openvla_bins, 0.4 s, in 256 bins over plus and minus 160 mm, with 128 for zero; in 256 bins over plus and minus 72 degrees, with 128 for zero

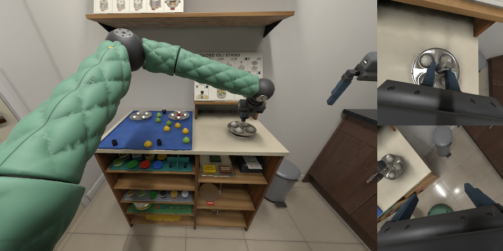R 466 -60 337, 17 67 72, 88 23 -42, 110. L 301 -50 679, 8 43 90, 99 6 -12, 22. Base. Camera 398, -1 -87 -49

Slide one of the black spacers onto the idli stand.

128 128 128 128 128 128 255 128 150 140 128 128 128 1 128 128 128
